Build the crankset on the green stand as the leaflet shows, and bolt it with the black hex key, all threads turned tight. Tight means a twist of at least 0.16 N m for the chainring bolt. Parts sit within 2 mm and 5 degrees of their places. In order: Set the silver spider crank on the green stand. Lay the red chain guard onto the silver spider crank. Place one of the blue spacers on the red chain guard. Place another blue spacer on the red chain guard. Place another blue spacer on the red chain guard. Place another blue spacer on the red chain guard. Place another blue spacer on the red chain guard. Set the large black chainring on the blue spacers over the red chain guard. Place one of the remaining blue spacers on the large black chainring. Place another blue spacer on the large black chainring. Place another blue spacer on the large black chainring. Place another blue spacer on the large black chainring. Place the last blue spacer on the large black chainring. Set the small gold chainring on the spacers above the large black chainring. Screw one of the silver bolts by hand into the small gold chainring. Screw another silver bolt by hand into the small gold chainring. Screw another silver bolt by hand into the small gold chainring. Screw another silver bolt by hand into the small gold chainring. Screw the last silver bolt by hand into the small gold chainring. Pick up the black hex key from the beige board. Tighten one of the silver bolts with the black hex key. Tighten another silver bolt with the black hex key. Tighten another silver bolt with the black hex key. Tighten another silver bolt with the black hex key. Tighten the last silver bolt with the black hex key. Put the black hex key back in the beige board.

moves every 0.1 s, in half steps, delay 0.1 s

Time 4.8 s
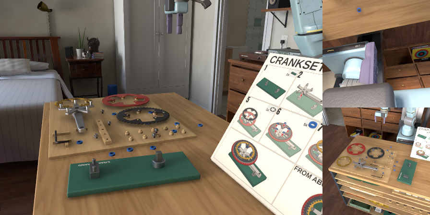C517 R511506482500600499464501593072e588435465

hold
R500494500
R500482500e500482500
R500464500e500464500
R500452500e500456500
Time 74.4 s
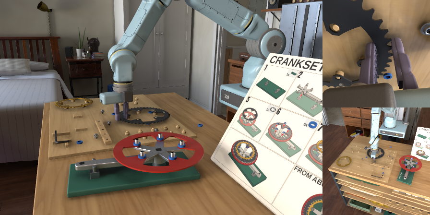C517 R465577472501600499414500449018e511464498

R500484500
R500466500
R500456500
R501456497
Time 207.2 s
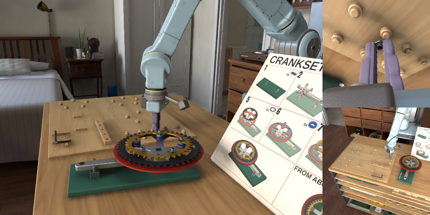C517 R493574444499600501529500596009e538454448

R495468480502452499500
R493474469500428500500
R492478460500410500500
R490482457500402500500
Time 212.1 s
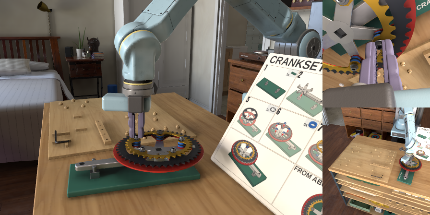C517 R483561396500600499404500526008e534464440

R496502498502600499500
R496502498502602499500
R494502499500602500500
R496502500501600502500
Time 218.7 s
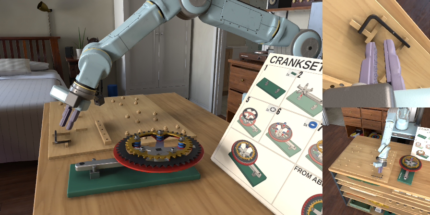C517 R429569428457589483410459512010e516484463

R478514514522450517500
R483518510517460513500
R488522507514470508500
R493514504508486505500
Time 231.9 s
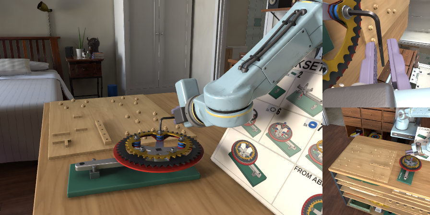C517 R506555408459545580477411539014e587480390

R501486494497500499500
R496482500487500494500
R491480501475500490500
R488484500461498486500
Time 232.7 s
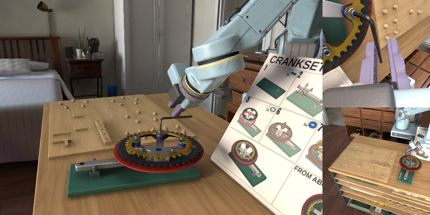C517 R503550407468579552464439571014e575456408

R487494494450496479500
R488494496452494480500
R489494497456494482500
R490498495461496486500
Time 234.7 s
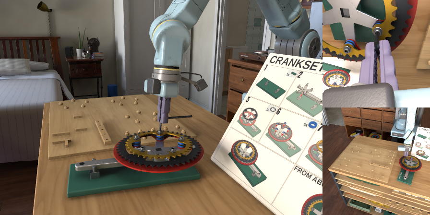C517 R498556406494599487451508587004e548446443

hold
hold
R500500500
hold
hold
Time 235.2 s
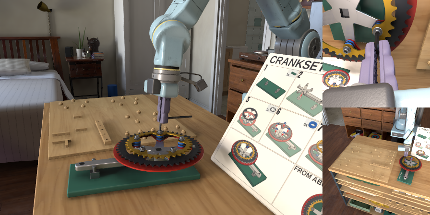C517 R498556406494599487451509587004e548446443

R498500497516500495500
R499500494528502488500
R499500491521522492500
R499500494505546497500
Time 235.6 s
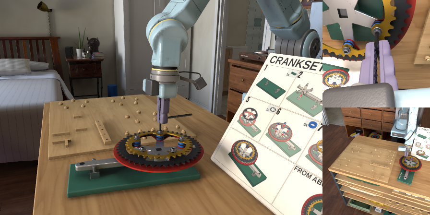C517 R498556405499600499454500589004e550449435

R500500496500568500500
R498500497500582500500
R497500495500588500500
R497500495500590500500
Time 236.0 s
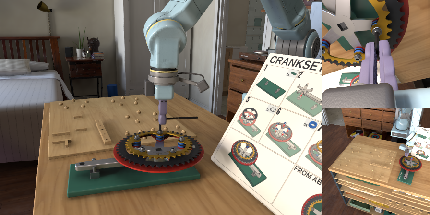C517 R497556404499600501506499600004e553451429

R496500498500588500500
R496500498500590500500
R494500499499588498500
R494500499498588501500
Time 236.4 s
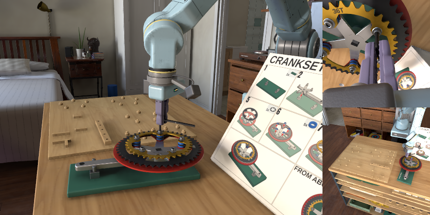C517 R497556404500600502567499575004e557454422

R496500500498588501500
R496500500500590500500
R496500500500590500500
R497500502500588500500
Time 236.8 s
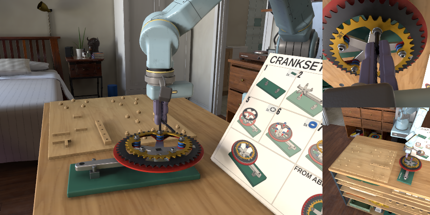C517 R495556404501600501599499516004e561458416

R497500502500586500500
R496500505500590500500
R498500504501590502500
R498500504501588502500
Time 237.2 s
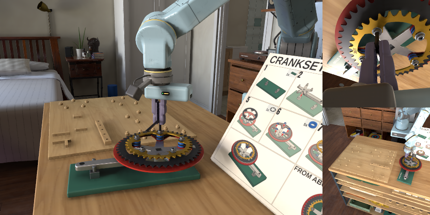C517 R495556404502600501587499451004e564462410

R499500503500574500500e517526473
R499498503498556501500
R501492502
R500484500500498500500
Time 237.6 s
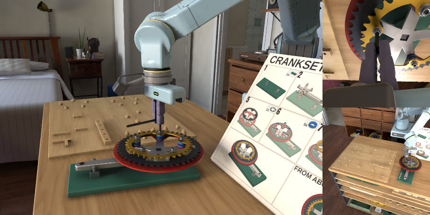C517 R495556405501600500554499416004e567466406

R498484501500470500500
R500488500500448500500
R501496497500426500500
R501498494500410500500
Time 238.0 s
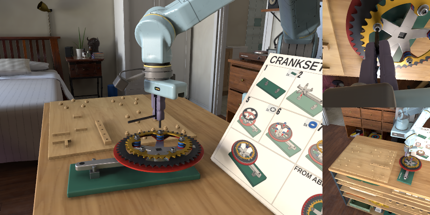C517 R495553404501600500574499433004e565461410

R502498496500402500500
R504498495500400500500
R505500497500400500500
R504500500500400500500
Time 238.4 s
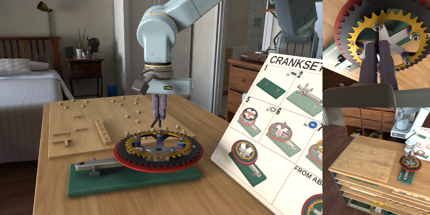C517 R495553404501600501600499500004e562456417

R504500500500400500500
R504500500501400502500
R504500500501402502500
R506500501502402499500
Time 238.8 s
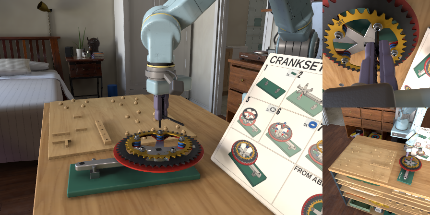C517 R496553403499600501572500569004e558452424

R504498502502400499500
R504500502500400500500
R504500502500400500500
R503500505500398500500
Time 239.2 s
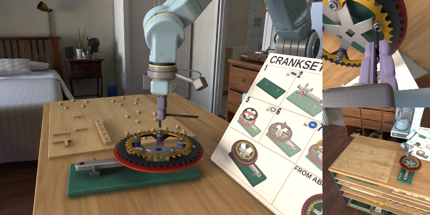C517 R497553404499600501506499600004e553449431

R501500506500402500500
R500500504500400500500
R499498503500400500500
R499498506500398500500
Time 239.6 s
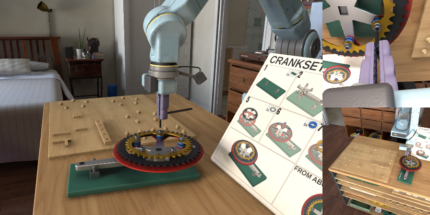C517 R498553405499600500429499570004e549448439

R499500506500402500500
R498500504500400500500
R497500502500400500500
R495500503500400500500
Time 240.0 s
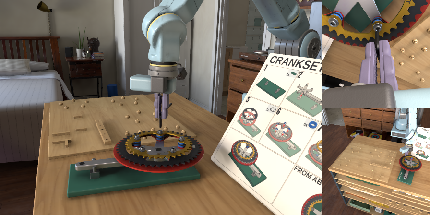C517 R497553406500600500401500513004e543448447

R495500503499400498500
R496500500499400498500
R496500500500402500500
R496500500500404500500
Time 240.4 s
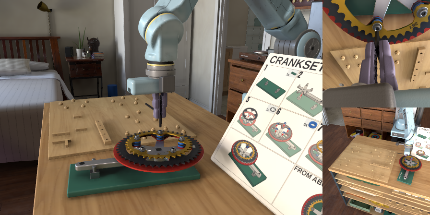C517 R496553406501600499419500441004e538451453

R496500500500420500500
R497502499500440500500
R499500498500466500500
hold
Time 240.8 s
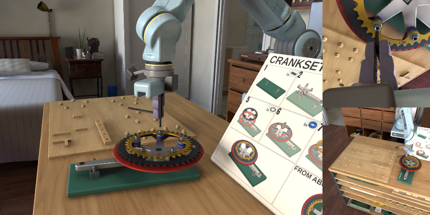C517 R496553406501600500461500408004e535452457

hold
R500500500500500500500
hold
R500502500
R500508500500506500500
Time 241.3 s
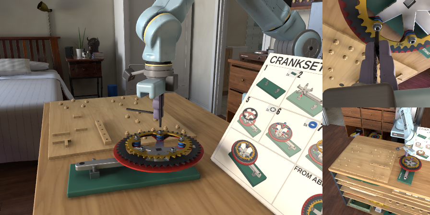C517 R495553406501600500464500407004e535453457

R500514500500512500500
R500516500
R500512500500504500500
R500506500500506500500
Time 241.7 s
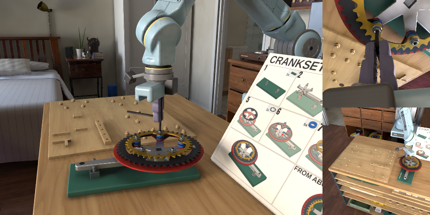C517 R495556406501600500459500409004e534454456

R500502500500514500500
R501500502500530500500
R503500501500550500500
R503500501500572500500
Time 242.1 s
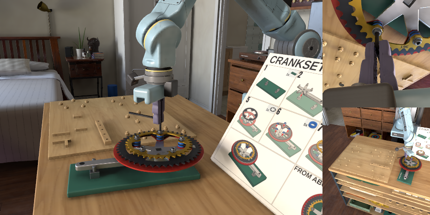C517 R496556406502600499444500417004e536453454

R503500501501590502500
R504500500501598502500
R504500500500596500500
R504500500500598500500
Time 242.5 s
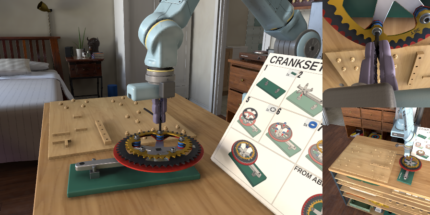C517 R496556406500600499405500470004e540451449

R503500498502600499500
R505500497502598499500e529494459
R503500498500600500500
R502500496502600499500
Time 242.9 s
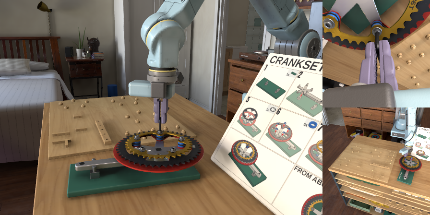C517 R497556406500600499409500542004e546449441

R502500496502598499500
R501500494502596499500
R500500496500596500500
R500500496500598500500
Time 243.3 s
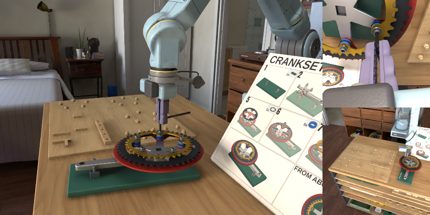C517 R497556405499600501470499595004e551450433

R500500496500598500500
R498500497500600500500
R498500497500598500500
R496500498500596500500
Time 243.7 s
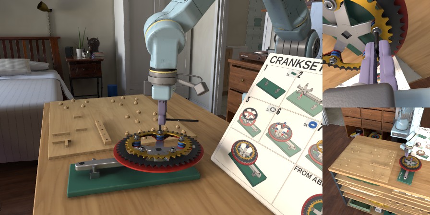C517 R497556404499600501534499594004e556452425

R496500498499596498500
R494500499500598500500
R494500499500598500500
R496500500498600501500
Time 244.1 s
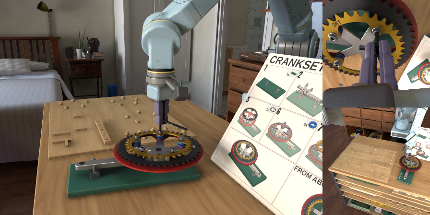C517 R496556404501600502588499547004e559456418

R497500502498598501500
R497500502500596500500
R497500502500598500500
R497500502500598500500
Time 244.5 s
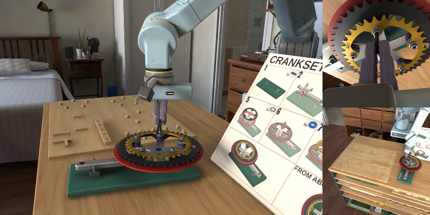C517 R495556404502600501597499475004e563461411

R498500504500594500500
R498500504500580500500
R499498503499560503500
R498492501
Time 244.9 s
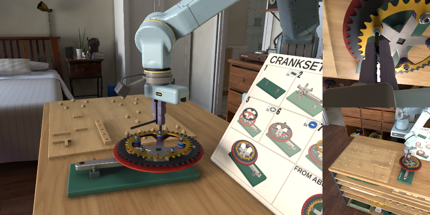C517 R495556405502600500563499422004e566465406

R500484500500498500500
R500484500500470500500
R500488500500450500500
R501494497502426499500
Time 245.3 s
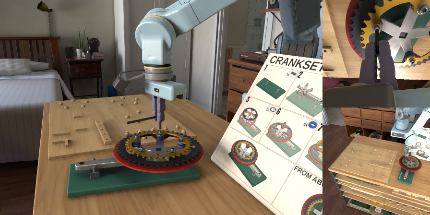C517 R495553404501600500568499426004e566462408

R502498496502408499500
R503500498500402500500
R505500497500400500500
R503498498500398500500
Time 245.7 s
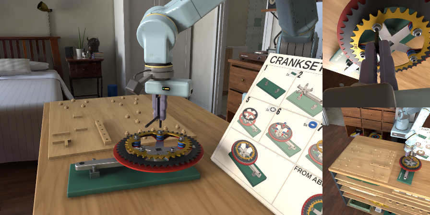C517 R495553404501600501600499494004e563457415

R503500498500400500500
R504500500500400500500
R506500501500400500500
R506498501500400500500
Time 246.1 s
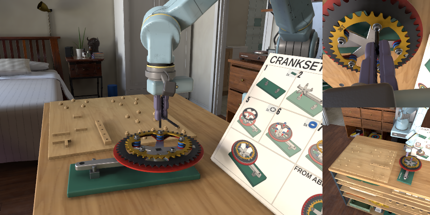C517 R496553404500600501582499557004e558452423

R504500502500402500500
R504500502500402500500
R502500503500400500500
R502498503500402500500
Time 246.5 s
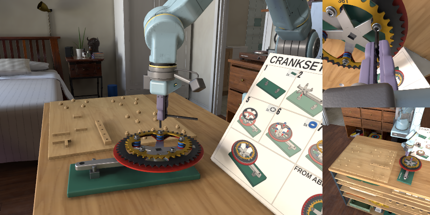C517 R497553404499600500522500598004e554449430

R502500503500400500500
R500500504500400500500e483494529
R499500506500400500500
R500500504500402500500
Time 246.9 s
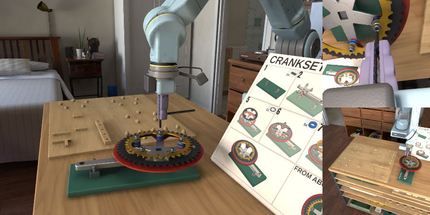C517 R497553405500600500441500581004e550448437

R499500506500400500500
R498500504500400500500
R497500502498402501500
R495500503498400501500
